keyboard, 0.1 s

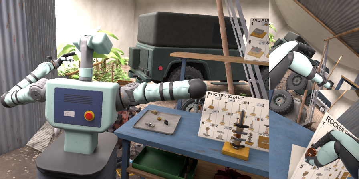R 428 448 1334, 7 97 22, 78 -19 60, 10, tips 13 22 104, 13 52 106, 5 38 53. L -410 203 1545, 99 -15 7, 12 37 -92, 81, tips 13 10 103, 18 -89 104, 3 -89 105. Base. Camera 633, 1 26 97, 100 -5 0

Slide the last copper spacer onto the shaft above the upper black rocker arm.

R> d5 r12 s19 e3 j3 x10
